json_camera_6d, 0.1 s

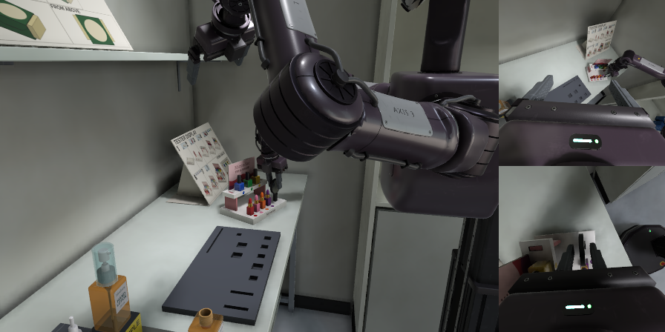R 101 73 1375, 16 87 47, 79 17 -59, 30. L -71 -209 746, -27 38 88, 78 -45 43, 110. Base. Camera 559, 0 -96 -29
{"right": {"position": [0.101, 0.073, 1.375], "rotation": [0.597, -0.467, 0.652, 0.785, 0.175, -0.594], "gripper": 0.030}, "left": {"position": [-0.071, -0.209, 0.746], "rotation": [-0.568, -0.804, 0.175, 0.777, -0.454, 0.435], "gripper": 0.110}, "base": [0.000, 0.000, 0.000]}

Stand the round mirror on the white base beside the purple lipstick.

{"right": {"position": [0.101, 0.042, 1.365], "rotation": [0.598, -0.468, 0.651, 0.785, 0.174, -0.595], "gripper": 0.030}, "left": {"position": [-0.071, -0.208, 0.746], "rotation": [-0.567, -0.805, 0.173, 0.778, -0.455, 0.435], "gripper": 0.110}, "base": [0.000, 0.000, 0.000]}
